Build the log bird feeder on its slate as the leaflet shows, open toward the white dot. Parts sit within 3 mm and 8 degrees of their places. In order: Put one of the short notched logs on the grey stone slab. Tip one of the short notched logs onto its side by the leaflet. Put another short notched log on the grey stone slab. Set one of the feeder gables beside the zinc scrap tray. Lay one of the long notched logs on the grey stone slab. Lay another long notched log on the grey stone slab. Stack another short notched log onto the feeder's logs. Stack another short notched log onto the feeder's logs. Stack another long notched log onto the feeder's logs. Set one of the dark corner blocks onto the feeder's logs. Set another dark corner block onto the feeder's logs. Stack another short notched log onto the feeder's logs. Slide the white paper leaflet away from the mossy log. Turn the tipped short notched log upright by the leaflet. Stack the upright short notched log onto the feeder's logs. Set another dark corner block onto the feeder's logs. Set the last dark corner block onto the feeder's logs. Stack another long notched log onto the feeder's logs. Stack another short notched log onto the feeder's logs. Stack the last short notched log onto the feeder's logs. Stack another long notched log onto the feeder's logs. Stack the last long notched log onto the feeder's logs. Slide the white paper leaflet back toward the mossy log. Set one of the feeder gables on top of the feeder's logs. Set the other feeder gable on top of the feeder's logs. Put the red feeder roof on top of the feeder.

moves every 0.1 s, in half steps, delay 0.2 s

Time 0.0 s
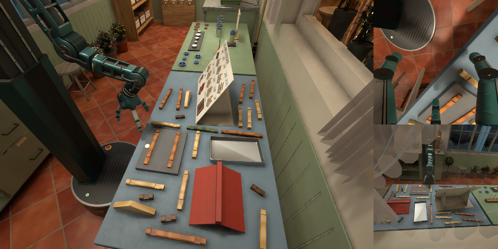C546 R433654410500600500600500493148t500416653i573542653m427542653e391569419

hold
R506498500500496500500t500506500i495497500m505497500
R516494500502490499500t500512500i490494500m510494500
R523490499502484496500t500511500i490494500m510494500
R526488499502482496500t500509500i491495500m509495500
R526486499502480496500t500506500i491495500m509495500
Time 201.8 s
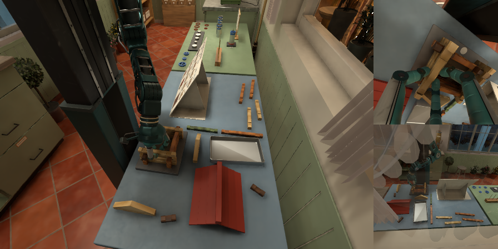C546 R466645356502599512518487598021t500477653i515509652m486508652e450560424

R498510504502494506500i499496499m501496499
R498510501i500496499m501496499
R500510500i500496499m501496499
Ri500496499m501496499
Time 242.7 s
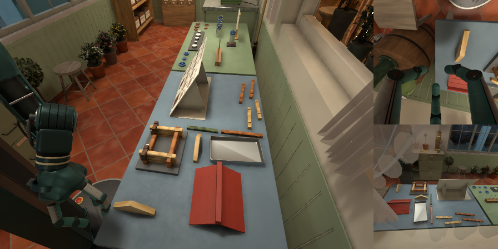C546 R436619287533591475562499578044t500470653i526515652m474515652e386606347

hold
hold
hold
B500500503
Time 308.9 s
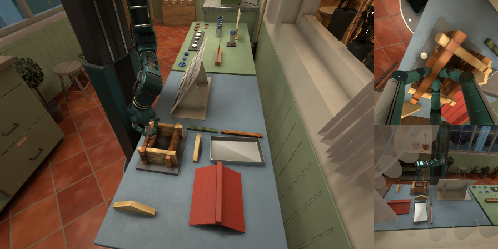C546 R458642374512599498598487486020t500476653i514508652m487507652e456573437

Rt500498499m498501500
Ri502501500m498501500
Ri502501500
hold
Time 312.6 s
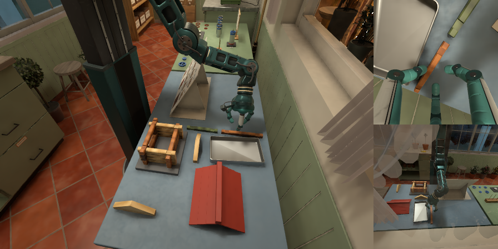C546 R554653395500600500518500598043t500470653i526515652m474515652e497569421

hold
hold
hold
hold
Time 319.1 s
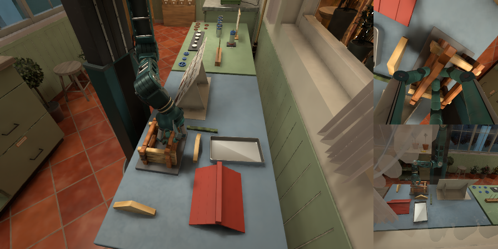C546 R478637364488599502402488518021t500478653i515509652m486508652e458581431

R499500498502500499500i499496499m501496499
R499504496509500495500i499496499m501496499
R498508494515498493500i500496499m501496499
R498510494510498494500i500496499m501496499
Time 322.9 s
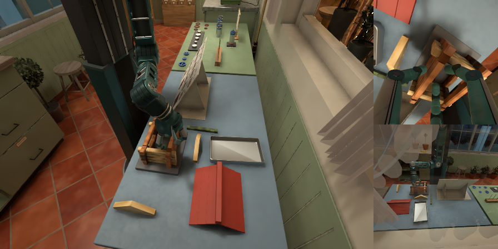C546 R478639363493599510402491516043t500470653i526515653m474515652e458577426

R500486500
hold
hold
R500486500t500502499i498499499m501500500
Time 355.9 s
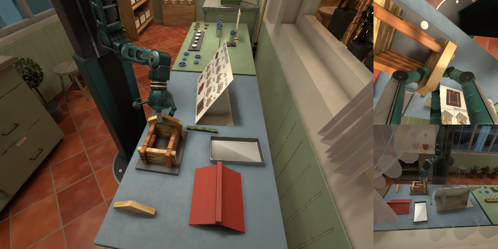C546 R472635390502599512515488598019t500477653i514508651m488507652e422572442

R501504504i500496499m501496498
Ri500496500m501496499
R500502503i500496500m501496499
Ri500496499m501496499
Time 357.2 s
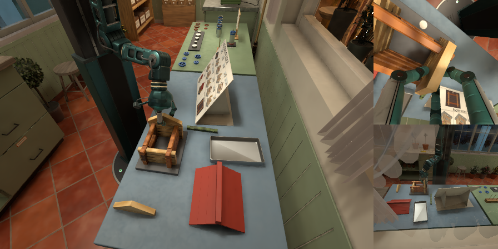C546 R472636391502599512514488598024t500474653i516509651m486508652e421572442

Ri501501500
R502484499t500495500i508504501m490506501
R502466499t500496500i508505501
R500446497m492505500
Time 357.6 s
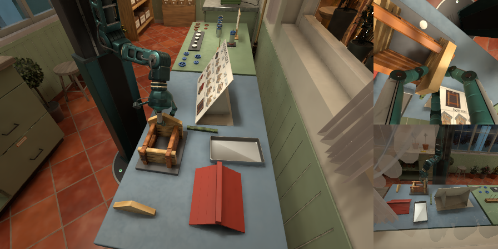C546 R472635391502599512514488598030t500472653i519511651m482510652e421572442

R499434496
R494440474501500504500
R487456448501500510500
R481470416499500511500
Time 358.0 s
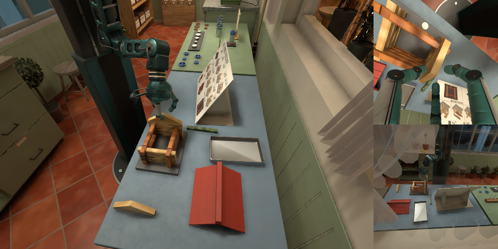C546 R471623389501599512514488598043t500469653i525515652m474515652e423572441

R476480394498500510500i501500500
R469486380494500508500
R465488375490502503500
R463488376490502501500
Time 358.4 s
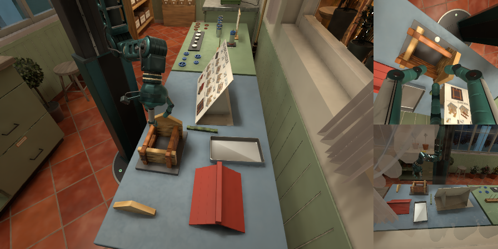C546 R466618368495599511515490598044t500469653i526515652m474515652e434573431

R465486378492502499500
R465484375493502498500
R465486375495502497500
R463488376493502495500
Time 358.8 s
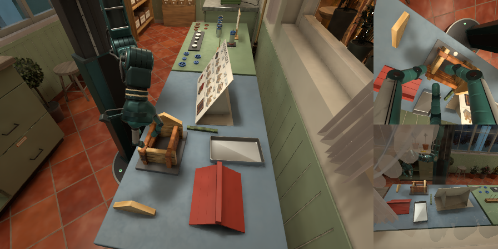C546 R459615342496600506517495598044t500469653i526515652m474515652e440572415

R464490381492502494500
R469490398490502495500
R475492419
R484494448496500498500
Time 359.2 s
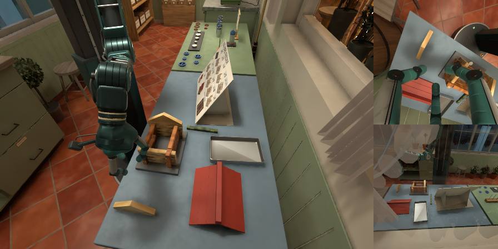C546 R451612317499600502518498598044t500469653i526515652m474515652e441566397

R492496472
R498498488497500500500
hold
hold
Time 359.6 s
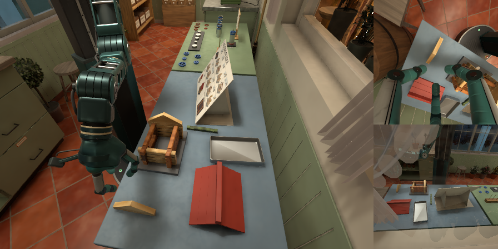C546 R449611309500600501518499598044t500469653i526515652m474515652e441563391

hold
hold
hold
R500506500
R500518500e500518500
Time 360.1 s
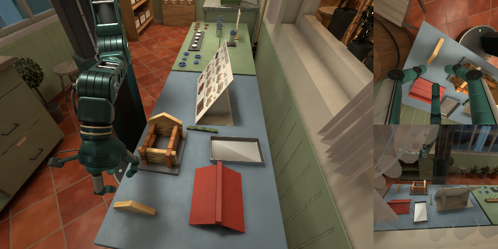C546 R449611309500600500518500598044t500469653i526515652m474515652e441563391

R500532500e500534500
R500544500e500544500
R500552500e500544503
R500552500e500544503
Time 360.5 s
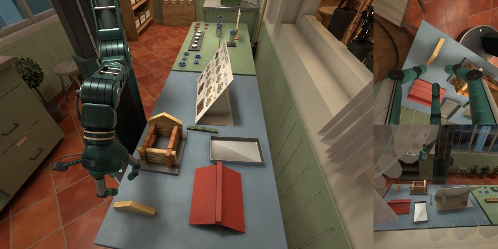C546 R449618309500600500518500598044t500469653i526515652m474515652e441568391

R500544500e500544500
R500544500e500544500
R500542500e500544500
R500542500e500544500
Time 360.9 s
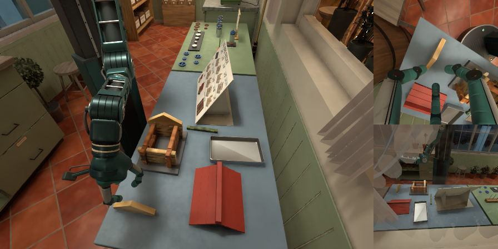C546 R449628309500600500518500598044t500469653i526515652m474515652e441578391

R500542500e500544500
R500544500e500544500
R500544500e500544500
R501540502e500544500
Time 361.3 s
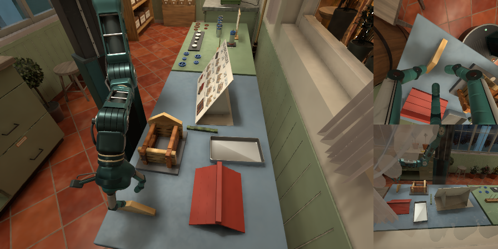C546 R449638309500600500518500598044t500469653i526515652m474515652e441587391

R501532502e500544500
R500520500e500532500
hold
hold
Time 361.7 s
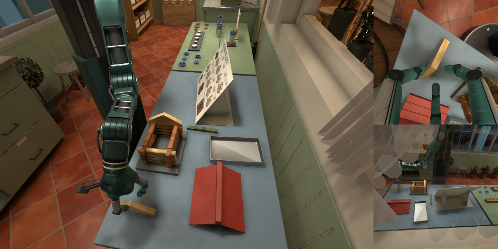C546 R449644309500600500518500598044t500469653i526515652m474515652e441596391

hold
hold
R500518500
R500538500t500503499i498499500m502499500
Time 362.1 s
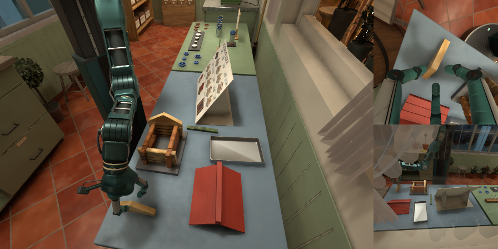C546 R449644309500600500518500598044t500469653i526515652m474515652e441596391

R498552501t500504499i497498499m503498499
R498556501t500505498i495497498m505497498
R500550503t500504500i497498500m503498500
R500538500t500503501i498499501m502499501
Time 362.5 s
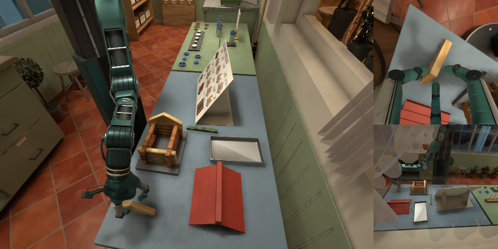C546 R449654309500600500518500598037t500473652i523513651m477513651e441596392

R500526500t500502501i498499501m502499501
R500514500t500504501i497498501m503498501
R500506500t500505500i496498500m504498500
Rt500505500i496498500m504498500
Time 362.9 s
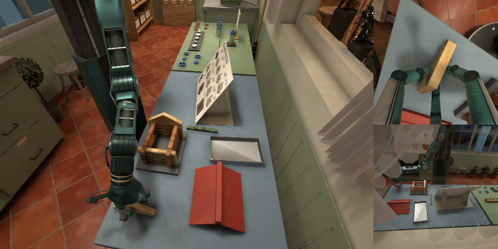C546 R449660309500600500518500598030t500477653i521512652m480512652e441596392

Rt500500499i495497500m502499500
Rt500500499m499500500
Ri495497500
Rt500504499i498499499m504498499
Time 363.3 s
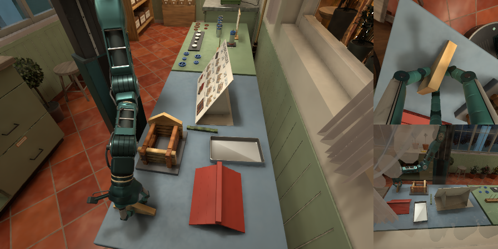C546 R449660309500600500518500598026t500477653i517510653m482511653e441596392

Rt500508498i495497497m508496497
hold
R500496500i495497497m505497498
R500482500m503498499
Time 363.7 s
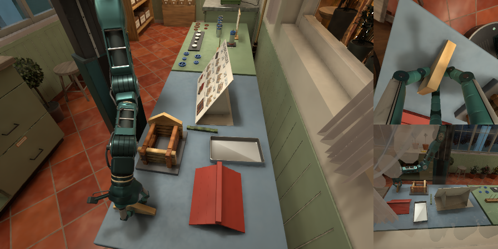C546 R449660309500600500518500598022t500478653i515509652m484509652e441596392

R500464503i496497498
R506448513501500502500t500507497i497497498m502498499
R512436529503500503500i497497499m502498499
R524432556504500502500i498497499m502497499
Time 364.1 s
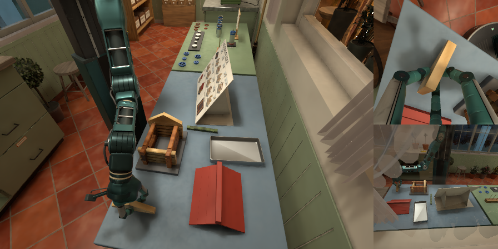C546 R449654310500600500518500598021t500478653i514508652m485509652e441597393

R535434581507500499500i498496498m502497498
R541434594507500496500i498496498m502497499
R542436598506502495500i498496498m502497499
R541444604507502496500i498496499m501497499
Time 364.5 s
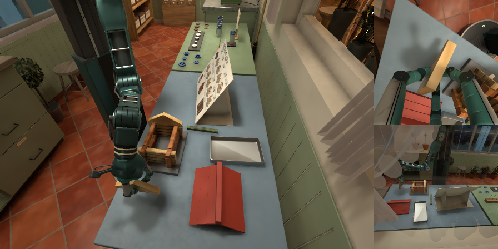C546 R455639325500600503518497598021t500478653i514508652m485509652e442601402

R540456605510500499500i498496499m502497499
R533478598511500501500i499495499m501497499
R527500585512500498500i499495498m501497499
R518510561509500498500i499495498m501496499
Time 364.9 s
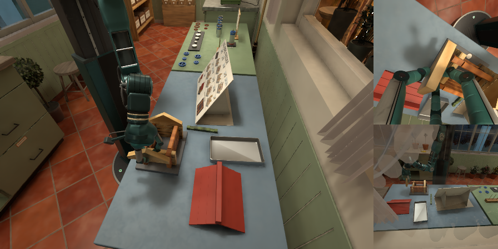C546 R463630347501600507519493598021t500478653i515508652m485509652e443604412

R510510536i499495499m501496499
R504506517i499496499m501496499
R501504504503500500500i499496499m501496499
Rt500508497i498496499m501496499
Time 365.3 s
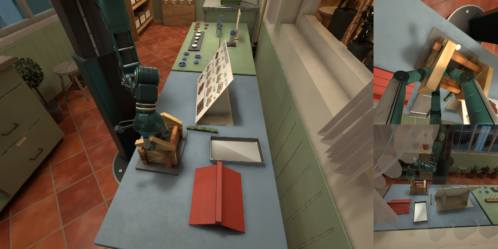C546 R466632356502599511519489598021t500478653i515509652m485509652e441605418

Ri498496499m501496499
Ri498496499m501496499
Ri498496499m501496499
Ri498496498m500496499
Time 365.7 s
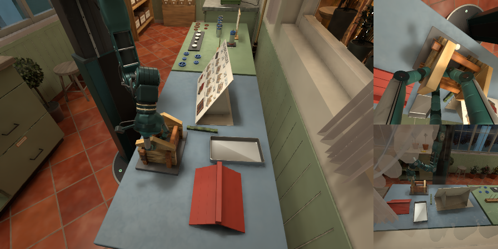C546 R466632356502599512519488598021t500478653i515508652m485509652e441605417

Ri498496498m500496499
Ri498496498m500496499
Ri499496499m501496499
Ri499496499m501496499
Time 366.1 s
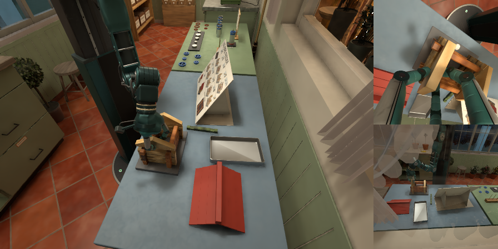C546 R466632356502599512519488598021t500478653i515508652m484509652e441605417

R500504500i499496499m501496499
R500510500i498496499m500496499
R500512500i498496499m500496499
R500510500i498496499m500496499
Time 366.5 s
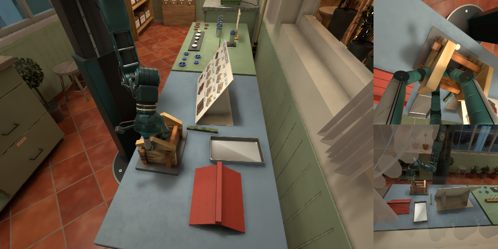C546 R466633356502599512519488598021t500478653i515508652m484509652e441605418

R500506500i498496498m501496499
Ri498496498m501496499
R498502501i498496498m500496499
R497502500i499496499m500496500
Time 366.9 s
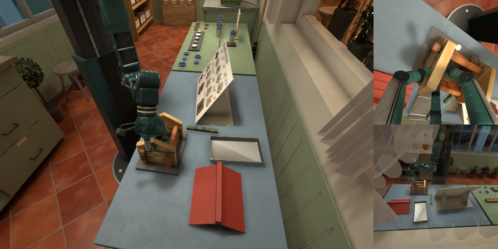C546 R466635356502599512519488598021t500478653i515508652m484509652e441605419

R500500497499498498500i499496499m500496499
R505500496499496498500i499496499m501496499
R502500496500500500500i498496499m501496499
R497500497500506500500i498496499m500496499
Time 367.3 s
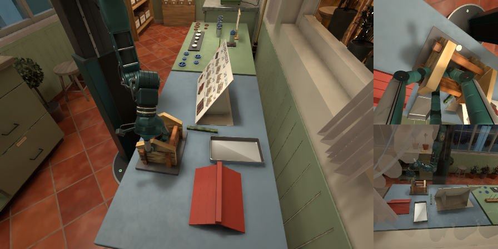C546 R466635355503599511517489598021t500478653i515508652m484509652e441605419

R499502498500504500500i498496498m500496499
R500504503500498500500i498496498m500496499
R501504504i499496499m500496500
R500504506i499496499m501496499
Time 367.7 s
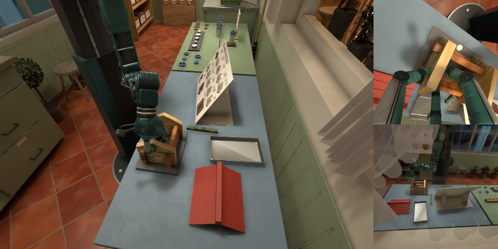C546 R466635355503599511519488598021t500478653i515508652m484509652e441605419

Ri499496499m501496499
Ri498496499m501496499
R498502501i498496499m500496499
Ri498496498m500496499
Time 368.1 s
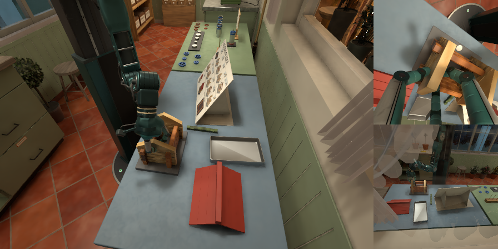C546 R466636356503599511518489598021t500478653i515509652m485509652e440605419

Ri498496498m500496499
Ri498496498m501496499
Ri499496499m501496499
Ri499496499m501496499
Ri499496499m501496499
Ri498496499m501496499
Ri498496499m501496499
Ri498496499m501496500
Ri498496498m501496499
Ri498496498m501496499
